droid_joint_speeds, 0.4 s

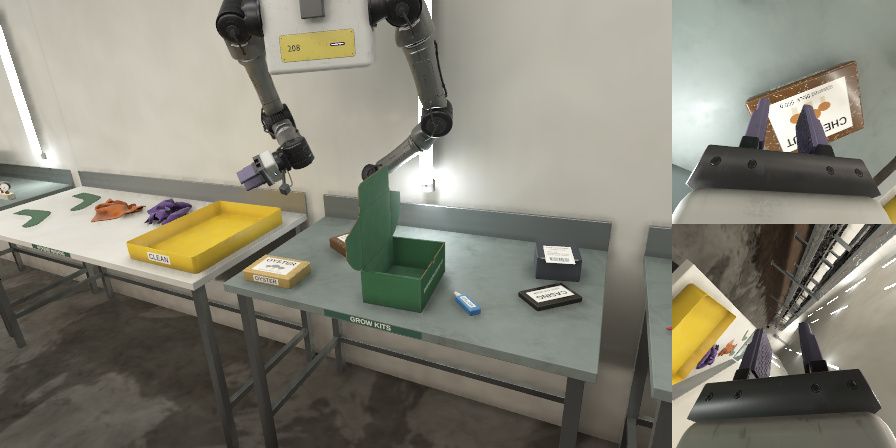R joints -35 -2 -27 117 -86 -92 -39, 197 -227 368, 30 -89 -35, 73 -2 68, 36. L joints -22 20 -95 68 -57 -67 137, -139 110 97, 44 -1 -90, 14 -99 8, 35. Torso joints 742. Base. Camera 1422 249 710, -92 -17 -36, -14 99 -9

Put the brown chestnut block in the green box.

[-0.35, -0.08, -0.13, -0.28, 0.21, 0.09, 0.78, 0.63, -0.02, 0.05, 0.02, 0.00, 0.15, 0.13, 0.31, 0.63, 0.000, 0.000, 0.000, 0.000]
